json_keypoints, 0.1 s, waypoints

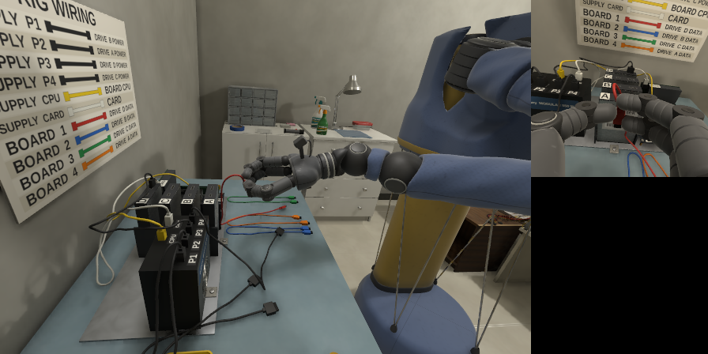R 284 -900 990, -2 -96 -27, -100 0 9, 2, tips 0 -15 159, 15 5 161, -15 14 161. Base. Camera 787 -901 1231, -91 9 -41, 7 100 7
{"arm": {"points": [286.4, -784.6, 1022.1, 295.1, -900.1, 988.9, 273.0, -900.2, 990.9], "thumb": [0.0, -15.1, 159.0], "index": [15.2, 5.3, 160.6], "middle": [-15.2, 13.9, 160.6]}, "base": [0.0, 0.0, 0.000]}

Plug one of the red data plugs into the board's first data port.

{"arm": {"points": [302.8, -814.0, 999.2, 311.5, -934.1, 994.6, 291.6, -933.9, 996.8], "thumb": [0.0, -4.9, 152.9], "index": [15.2, -2.4, 156.1], "middle": [-15.2, 5.1, 155.5]}, "base": [-0.1, 0.0, 0.000]}
